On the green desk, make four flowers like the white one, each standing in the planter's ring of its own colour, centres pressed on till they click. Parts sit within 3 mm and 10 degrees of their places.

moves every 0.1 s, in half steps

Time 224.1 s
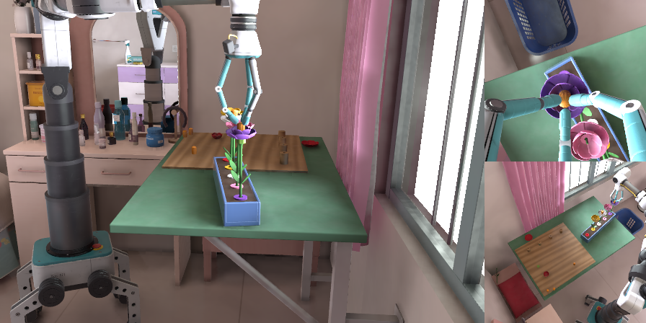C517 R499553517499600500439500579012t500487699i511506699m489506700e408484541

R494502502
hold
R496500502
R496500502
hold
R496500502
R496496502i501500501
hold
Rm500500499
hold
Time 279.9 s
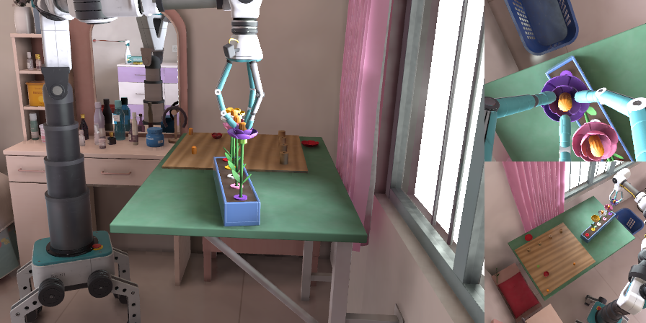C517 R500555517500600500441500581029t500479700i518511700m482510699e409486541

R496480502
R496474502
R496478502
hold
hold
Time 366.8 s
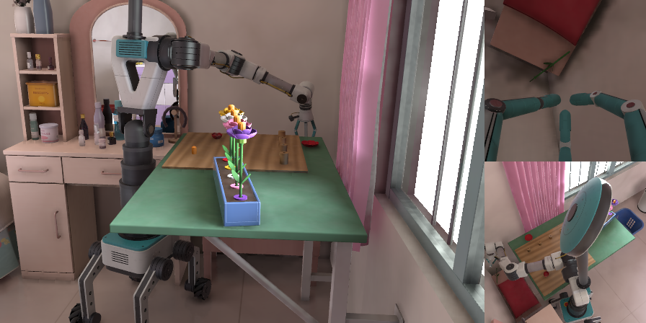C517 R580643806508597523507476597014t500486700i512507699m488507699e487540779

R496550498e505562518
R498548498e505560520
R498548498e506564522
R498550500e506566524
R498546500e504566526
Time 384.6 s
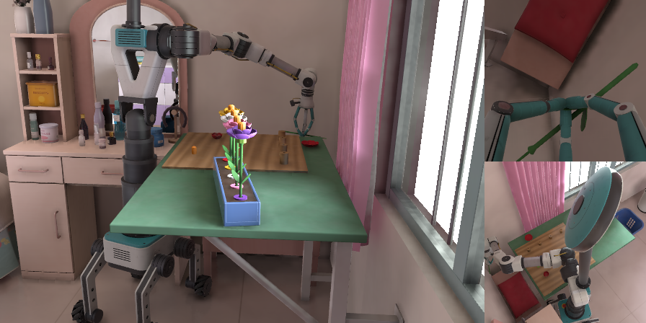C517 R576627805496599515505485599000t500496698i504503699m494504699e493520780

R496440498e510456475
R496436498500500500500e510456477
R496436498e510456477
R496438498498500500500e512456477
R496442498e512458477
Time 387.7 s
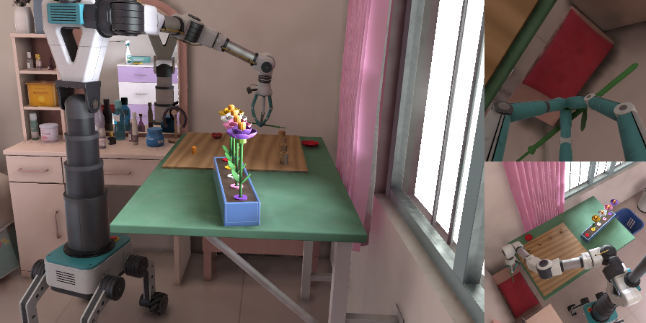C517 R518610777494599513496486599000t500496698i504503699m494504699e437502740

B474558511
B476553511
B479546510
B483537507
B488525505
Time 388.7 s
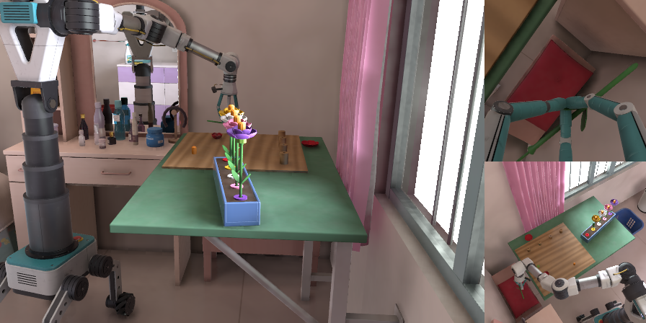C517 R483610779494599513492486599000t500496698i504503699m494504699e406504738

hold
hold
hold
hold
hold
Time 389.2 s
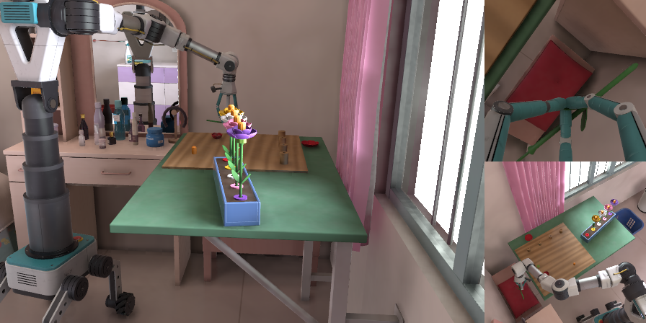C517 R482610780494599513492486599000t500496698i504503699m494504699e404504739

R498476498
R498452496
R501416490498502500500
R506392477494504498500
R510380447484510497500
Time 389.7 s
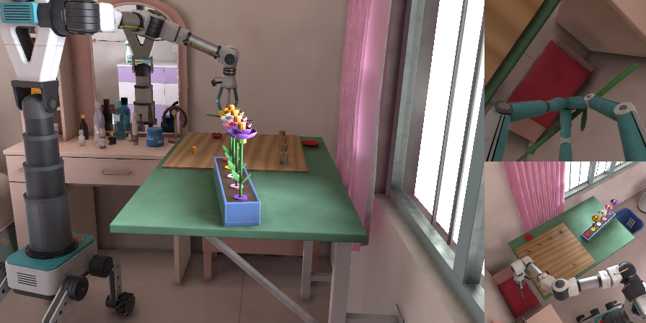C517 R482600779494599513493487599000t500496698i504503699m494504699e403498740

R513380411471518494500
R511394379461524493500
R507410357455530491500
R503428345451532488500
R500442338451534486500
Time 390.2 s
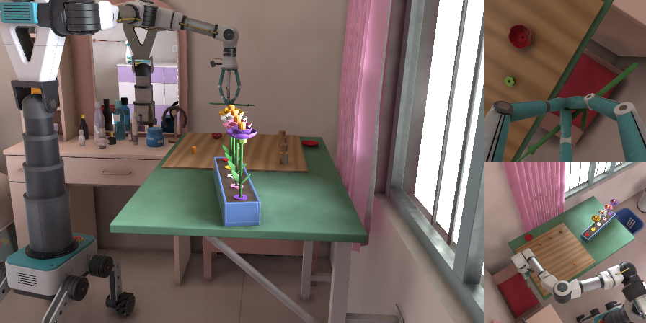C517 R485581756499600491508509599000t500496698i504503699m494504699e396489743

R498452334449534482500
R496460332448534480500e471530510
R495468330448532478500
R493474328448532476500
R493480326450530472500
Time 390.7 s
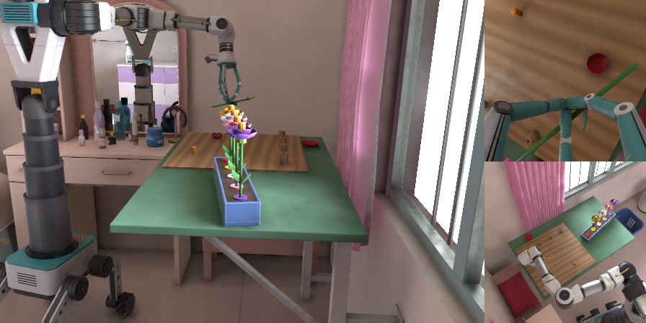C517 R485574722506591459532537587000t500496698i504503699m494504699e389493745

R493482326450530470500
R493486326449528468500e482588497
R493490328451526467500e487592493
R493494326451524465500e489600487
R493496326453522463500e493610480
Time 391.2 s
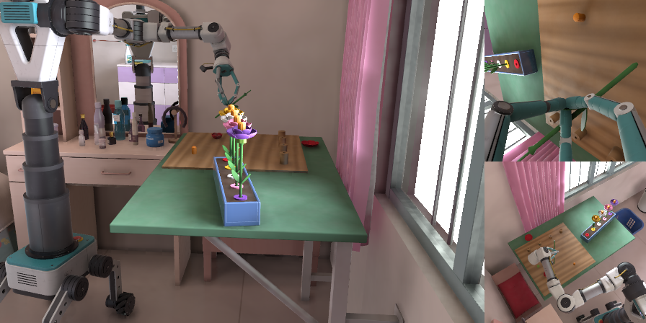C517 R485571691512574433553552567000t500496698i504503699m494504699e384509745

R491498324453522461500e494620472
R493500324453520461500e499626464
R493504322455518459500e503632454
R493506322455514459500e506636441
R493510322457512459500e507640429
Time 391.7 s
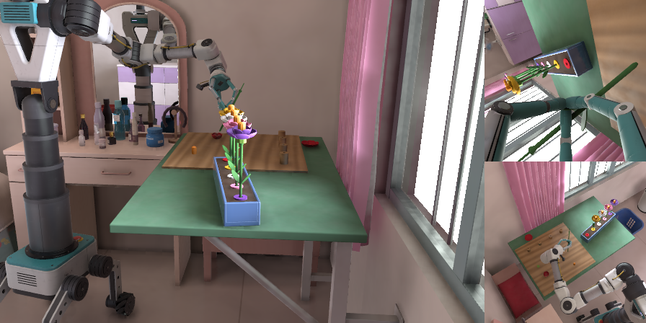C517 R484570652516543411576552539000t500496698i504503699m494504699e382532739

R495512322457510459500e510642417
R497516320459508459500e513642403
R497518324459506461500e514638393
R498520338465502464500e514622391
R501520358470500470500e516604397
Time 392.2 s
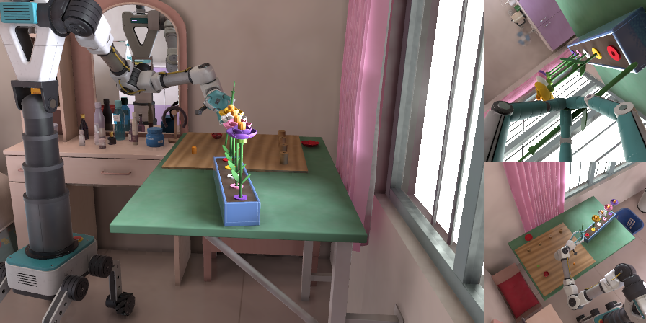C517 R484571618518513403590538522000t500496698i504503699m494504699e384558722

R504520389480500477500e516576415
R504516419487500485500e517550435
R502510452
hold
hold
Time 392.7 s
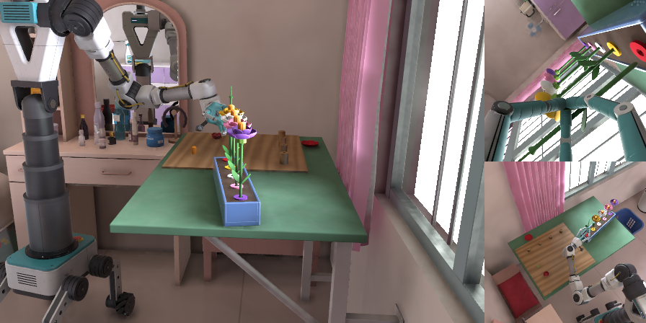C517 R485574603519501402593531518000t500496698i504503699m494504699e386568710

hold
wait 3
R496498500
R494498500
hold
hold
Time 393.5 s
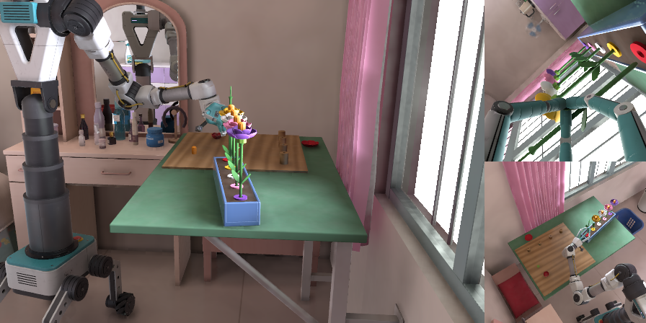C517 R485574602519501402593531519000t500496698i504503699m494504699e386568710

hold
R498498498
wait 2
R496500496
R491502493500500498500
R489504493
R489506493502500498500
R494510494502500498500
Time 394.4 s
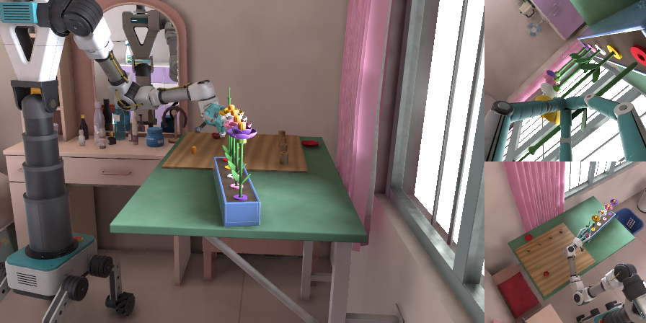C517 R484575602519501402594530519000t500496698i504503699m494504699e385569709

R496512494
R496514496
R496512496
R496512498
R498512498
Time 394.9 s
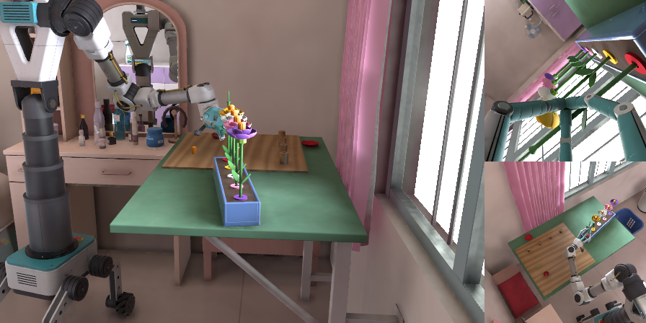C517 R484577601519502402594529519000t500496698i504503699m494504699e384570708

R498512498
R498512498
R498512498
R498514498
R498514498
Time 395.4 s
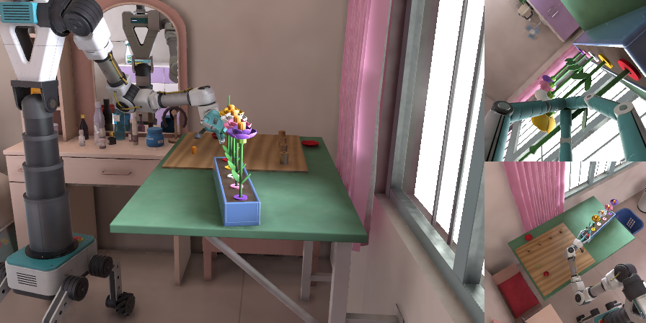C517 R484581601519502402594529519000t500496698i505503699m494504699e384571707

R498512498
R498512500
R498512500
R498514498
R498512498
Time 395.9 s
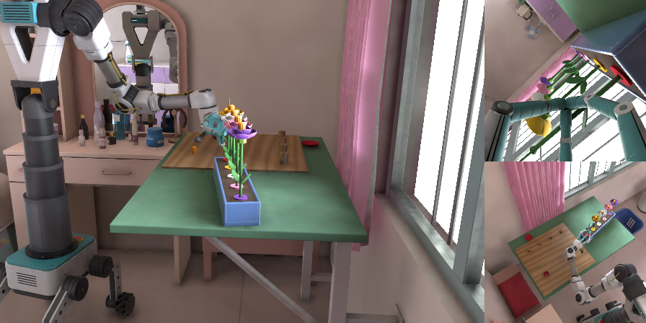C517 R484584601519502402594529519000t500496698i505503699m494504699e384572706

R498512498
R498512498
R498514498
R498514498
R498514498
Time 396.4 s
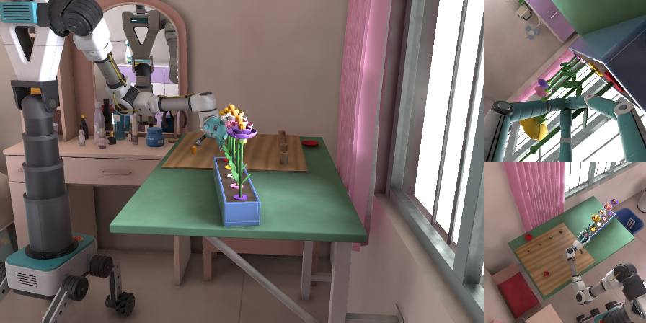C517 R484587601519502402594529519000t500496698i505503699m494504699e384573705

R498512500
R498512500
R498512498
R498514498
R498512498
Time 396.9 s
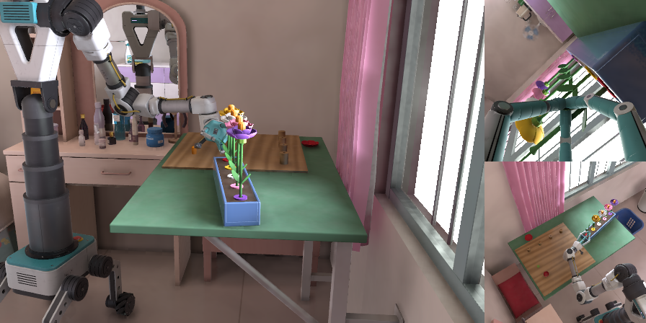C517 R484589601519501402594529519000t500496698i504502699m494504699e384573703

R498498498
Rm522489490
Rm522490490
Rm521489490
hold
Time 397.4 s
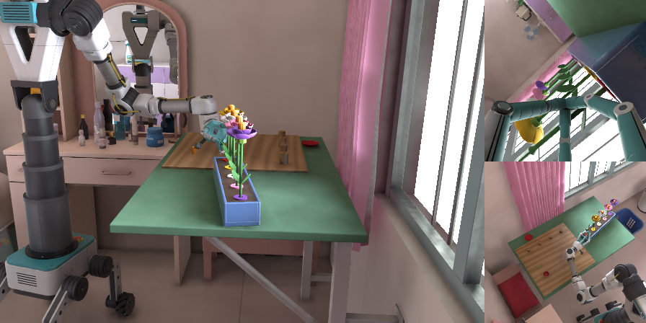C517 R484589601519502402594529519000t500496698i504502699m494503699e384573703

hold
R496496498500500502500t500514495i483490492m519490492
R496496500500500504500t500506498i492495497m509495497
Rt500499500i501500500m499500500
Rm499500500
Rt500498500i501501500m499501500
Rt500498499i501501499m499501499
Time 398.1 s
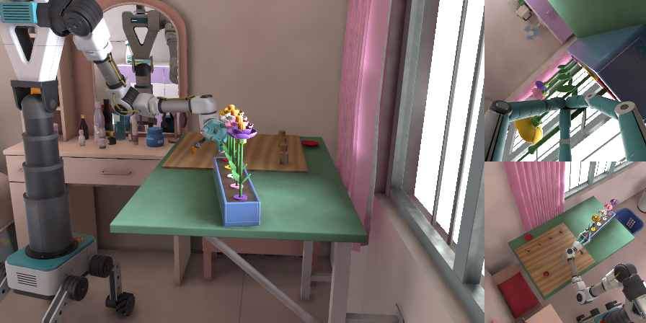C517 R484589601519502402593531519002t500494699i506503699m491505700e384573704

Rt500497499i503502499m497502499
Rt500494500i505503500m496502499
Rt500494501m497502500
R498498498i503502501
R496498500t500498501m500500501
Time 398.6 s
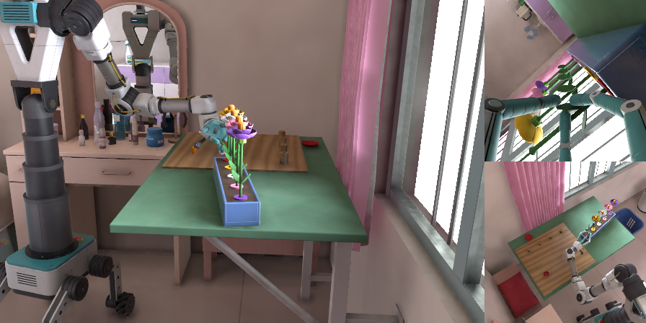C517 R484589601519502402593531519014t500487699i511506699m488507699e384573704

R493498517
R491496541
R489490573
R490484603504500500500
R496476633512500499500
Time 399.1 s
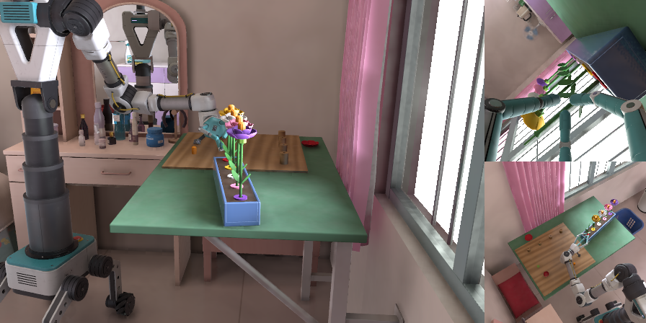C517 R483588613519503402593531519015t500486699i512507699m488507700e381571707

R501468652520500501500e494434581
R508464666532502500500
R513464672542502501500t500497500i503501500m498501500
R517468671552504500500t500492500i508504500m493504500
R521472669560504500500t500490500i509505500m491505500
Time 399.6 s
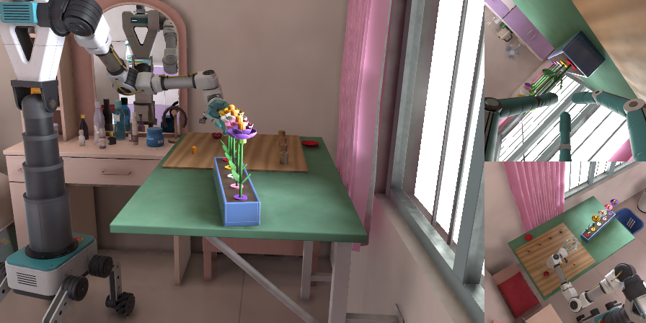C517 R485584645518526405593526525025t500481699i516509699m484509700e380556724

R522474665566504501500e534370582
R524478663570506501500e542364573
R526482661574508503500
R528488658576510502500
R529494654581510504500
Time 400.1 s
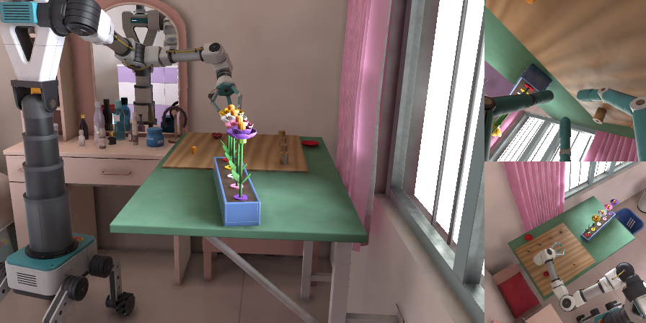C517 R490584678514567427595513530036t500476699i521512700m479512700e386531738

R529500650583512506500
R531506648583512506500
R531516646583514508500
R529528644581514508500
R528538638577514510500
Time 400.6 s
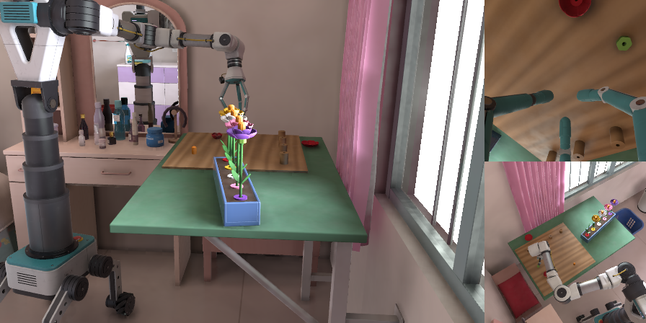C517 R495589706506594465597503526036t500476699i521512699m479512700e398511741

R523550623567512509500
R518556603553510508500
R510556575536506505500
R506546550522504502500
R500530528
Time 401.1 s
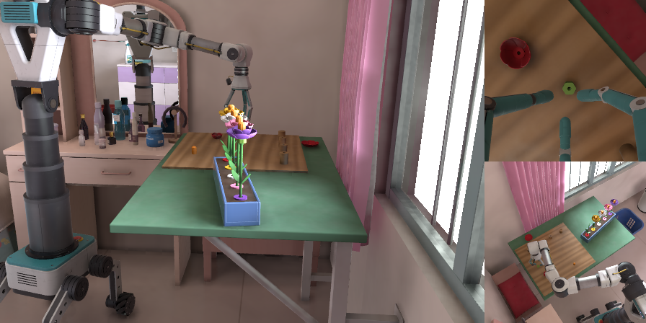C517 R499600728500600498598501520036t500476699i521512699m479512700e407507737

hold
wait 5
R498498496
hold
hold
R498512496500498500500
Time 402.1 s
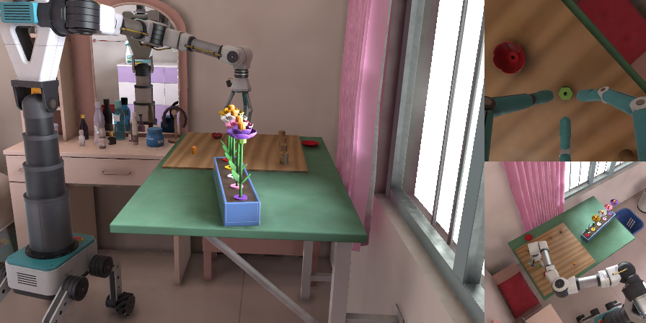C517 R499602729500600500598500520036t500476699i521512699m479512700e407508737

R498530498
R498546498502496500500
R498552498i499500500m501499500
R498548498t500505499i494497498m507496498
R498538498t500502500i498499500m502499500
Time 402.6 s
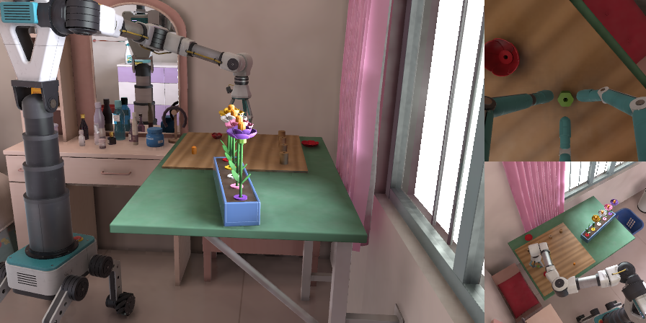C517 R499610729500600500598500522033t500477699i520512699m480511700e409513735

R496524498t500504499i495497499m505497498
R498512498t500499501i502501501m497502501
hold
Rt500501501i499499501m501500501
Rt500505500i496498500m504498500
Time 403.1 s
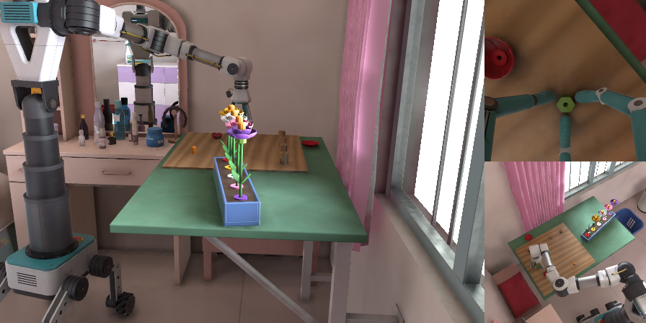C517 R499613729500600500598500522030t500478700i519511699m481511700e409514735

Rt500506500
Rt500506500i496497500m504497500
Rt500506500i496498500m504497500
Rt500506500i496498500m504497500
Rt500504499i497498499m503498499
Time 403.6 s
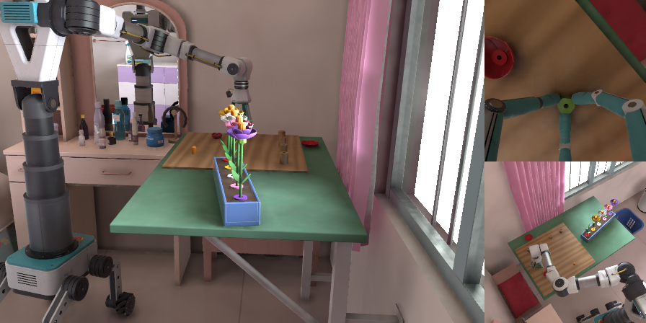C517 R499613729500600500598500522018t500486700i514508700m486508700e409514735

Rt500507497i491494496m509495496
Rt500511495i486491494m514492494
Rt500509496i488492495m512493495
Rm511494496
Ri488492495
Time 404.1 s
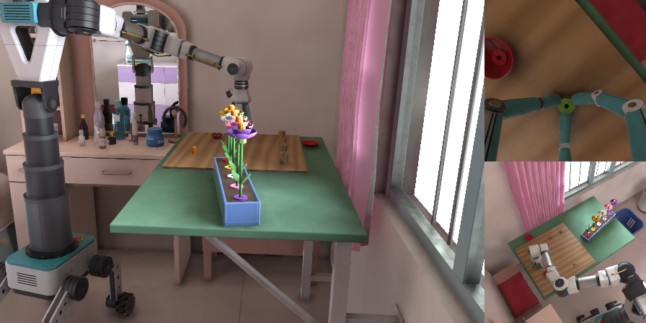C517 R499613729500600500598500522016t500487699i513508699m487507699e409515735

hold
hold
R496476500
R496454496500498500500
R494430478500486500500m512495496
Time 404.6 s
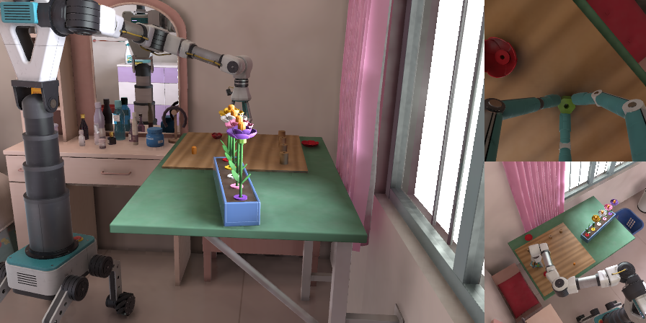C517 R499610729500600500597500522016t500487699i513508699m487507699e409513735

R493416454500470500500
R490410421500446500500
R490408392500428500500
R487412373498414500500
R486416363498408500500t500509497i486492494m513494495
